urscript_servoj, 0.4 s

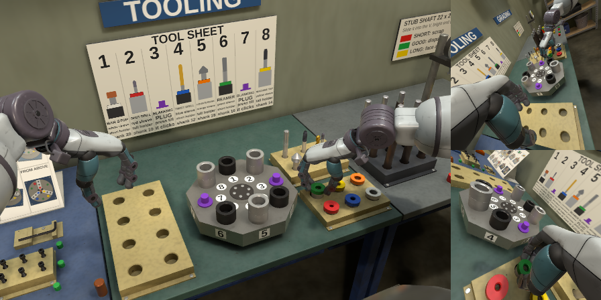R joints 95 58 -83 106 62 -46 20, 736 -209 59, 0 -1 -100, 83 57 0, 32, tips 22 32 153, 34 83 154, 9 85 154. L joints 108 67 -77 99 104 -62 -31, 728 332 247, 0 1 -100, -53 85 0, 56, tips 21 -20 153, 34 -96 155, 9 -96 155. Torso joints 426. Base. Camera 64 318 766, 77 -29 -57, -37 -93 -4
servoj([1.6591, 1.0044, -1.4512, 1.8511, 1.0844, -0.8023, 0.3537]) # right
rq_move(186) # right
set_thumb([0.022, 0.032, 0.153]) # right
set_index([0.034, 0.083, 0.154]) # right
set_middle([0.009, 0.085, 0.154]) # right
servoj([1.8851, 1.1757, -1.3369, 1.7345, 1.8211, -1.0783, -0.5368]) # left
rq_move(135) # left
set_thumb([0.021, -0.020, 0.153]) # left
set_index([0.034, -0.096, 0.155]) # left
set_middle([0.009, -0.096, 0.155]) # left
set_torso([0.426])
set_base([0.000, 0.000, 0.0000])

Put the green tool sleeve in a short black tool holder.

servoj([1.7490, 0.9984, -1.4225, 1.9083, 1.1429, -0.9110, 0.3960]) # right
rq_move(219) # right
set_thumb([0.024, 0.053, 0.147]) # right
set_index([0.032, 0.072, 0.151]) # right
set_middle([0.008, 0.074, 0.151]) # right
servoj([1.8836, 1.1759, -1.3375, 1.7337, 1.8216, -1.0773, -0.5383]) # left
set_middle([0.009, -0.097, 0.155]) # left
set_base([0.000, 0.000, -0.0003])
